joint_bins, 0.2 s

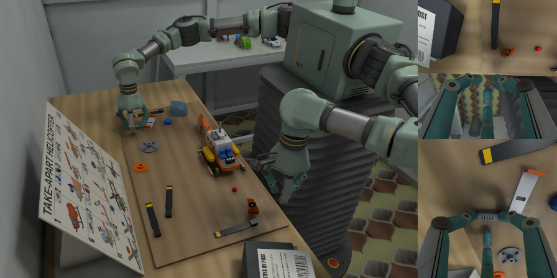R joints 82 31 -96 60 -118 92 47, 619 -273 25, 0 0 -100, -71 70 0, 40, tips 0 -30 146, 24 16 146, -21 12 145. L joints 99 65 -104 135 -123 100 -21, 350 292 124, 0 0 -100, 52 -86 0, 23, tips 0 19 147, 17 -10 147, -17 -9 146. Torso joints 352. Base. Camera 734 745 686, -31 -75 -58, -93 37 2

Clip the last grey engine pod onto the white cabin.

129 129 128 130 128 129 128 44 128 128 128 129 127 129 128 128 128 128 128 128 128 128 128 128 41 128 128 128 128 128 128 128 128 128 128 128 128 128
